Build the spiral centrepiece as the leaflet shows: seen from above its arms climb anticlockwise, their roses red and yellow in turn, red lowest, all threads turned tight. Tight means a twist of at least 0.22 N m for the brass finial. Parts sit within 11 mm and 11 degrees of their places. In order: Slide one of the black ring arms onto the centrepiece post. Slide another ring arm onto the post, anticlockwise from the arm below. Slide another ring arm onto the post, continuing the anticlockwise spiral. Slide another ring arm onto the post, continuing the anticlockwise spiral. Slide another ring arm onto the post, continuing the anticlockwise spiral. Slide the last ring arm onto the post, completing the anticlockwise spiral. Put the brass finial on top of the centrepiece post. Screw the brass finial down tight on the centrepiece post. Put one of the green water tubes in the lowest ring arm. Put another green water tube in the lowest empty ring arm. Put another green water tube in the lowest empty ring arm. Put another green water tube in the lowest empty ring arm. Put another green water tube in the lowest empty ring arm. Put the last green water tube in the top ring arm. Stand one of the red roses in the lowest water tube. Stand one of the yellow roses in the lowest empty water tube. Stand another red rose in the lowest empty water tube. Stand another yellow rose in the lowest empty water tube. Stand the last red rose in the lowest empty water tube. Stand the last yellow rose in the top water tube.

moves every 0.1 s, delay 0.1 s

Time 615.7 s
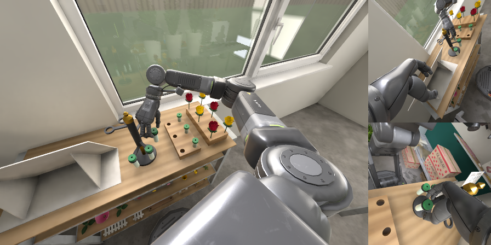C547 R468603335499600501459500409043t515518624i524574625m506579625r490540564l478540556e550565347 L393547252500600500484500401047t515484624i524423625m506422625r490460566l479461559e378546168 E465547

R502484501m500495500
R508477504500501500500r500500501l500500502
R516475510500502500500t500497500i500503500m500501500
R529484519500504500500
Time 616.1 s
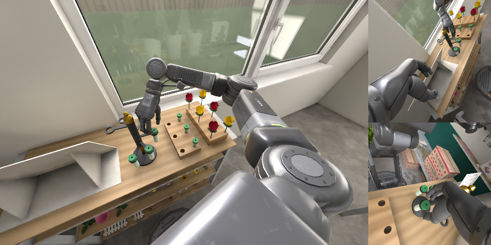C547 R470597336499600501458500409040t515519625i524574625m506575625r490540566l478540558e550563347 L393547252500600500484500401047t515484624i524423625m506422625r490460566l479461559e378546168 E465547

R540497527500506500500l501499502
R547509531499507499500e539500492
R548515532499506499500l500499501e538500490
R546521531500506500500e535502489
